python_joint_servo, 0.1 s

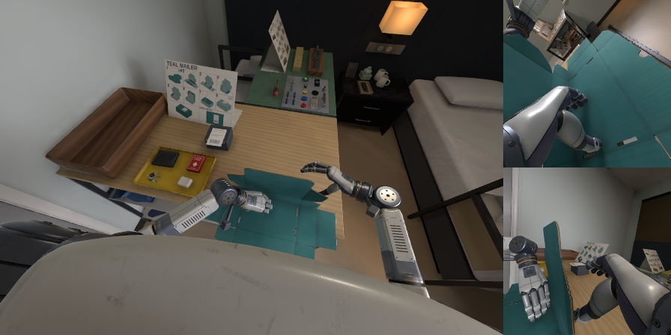R joints -2 25 -2 98 104 -66 -50, 440 -136 1049, -4 78 -62, 63 51 59, 88, tips 14 -6 124, 21 98 126, 4 97 125, -12 98 122, -28 97 106. L joints 1 26 -39 109 41 -59 -51, 356 45 897, 19 1 -98, -8 100 -1, 79, tips 14 -1 125, 19 -96 125, 4 -94 125, -12 -95 122, -27 -96 107. Torso joints 904. Base. Head 11 57. Camera 114 13 1602, 53 11 -84, 20 -98 0
right.servo_j([-0.040, 0.429, -0.033, 1.712, 1.807, -1.147, -0.878])
right.gripper.move(0.088)
right.move_thumb(0.014, -0.006, 0.124)
right.move_index(0.021, 0.098, 0.126)
right.move_middle(0.004, 0.097, 0.125)
right.move_ring(-0.012, 0.098, 0.122)
right.move_little(-0.028, 0.097, 0.106)
left.servo_j([0.016, 0.456, -0.686, 1.910, 0.714, -1.036, -0.890])
left.gripper.move(0.079)
left.move_thumb(0.014, -0.001, 0.125)
left.move_index(0.019, -0.096, 0.125)
left.move_middle(0.004, -0.094, 0.125)
left.move_ring(-0.012, -0.095, 0.122)
left.move_little(-0.027, -0.096, 0.107)
torso.move(0.904)
base.move(0.000, 0.000, 0.000)
head.move(0.199, 1.001)

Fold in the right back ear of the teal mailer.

right.servo_j([0.017, 0.439, -0.043, 1.636, 1.855, -1.266, -1.057])
right.gripper.move(0.095)
right.move_thumb(0.016, -0.011, 0.124)
right.move_index(0.021, 0.099, 0.126)
right.move_middle(0.004, 0.100, 0.125)
right.move_ring(-0.012, 0.100, 0.122)
right.move_little(-0.028, 0.099, 0.105)
left.servo_j([0.015, 0.457, -0.692, 1.860, 0.732, -1.008, -0.926])
left.gripper.move(0.064)
left.move_thumb(0.015, -0.007, 0.125)
left.move_index(0.020, -0.090, 0.125)
left.move_middle(0.004, -0.093, 0.125)
left.move_ring(-0.012, -0.096, 0.122)
torso.move(0.902)
